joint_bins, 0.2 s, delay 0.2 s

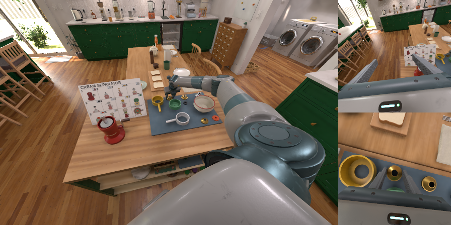R joints 64 50 -83 64 -116 52 41, 764 -522 35, 39 -12 -91, -30 -95 0, 57. L joints 87 69 -38 132 77 -85 -136, 563 322 616, 85 -23 -47, -28 -96 -3, 128. Torso joints 778. Base. Head -36 48. Camera 120 -46 721, 54 -39 -75, -59 -81 0

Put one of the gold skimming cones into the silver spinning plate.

137 132 130 152 126 142 132 93 128 128 128 128 128 128 128 255 128 128 128 128 128 128
